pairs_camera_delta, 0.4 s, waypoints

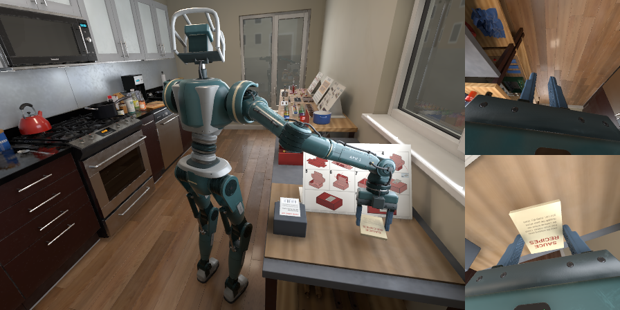R 485 240 759, -1 98 21, 92 9 -39, 74. L -64 -269 1548, 24 67 70, -88 -16 46, 24. Base. Camera 648, -6 -91 -42

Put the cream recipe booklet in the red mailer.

R: position x=-22 y=-157 z=+37 rotation rx=+1.9 ry=-8.2 rz=-9.3 grip=-6 | L: position x=+0 y=+0 z=+0 | base forward=+0 left=+0 turn_left=+0.0
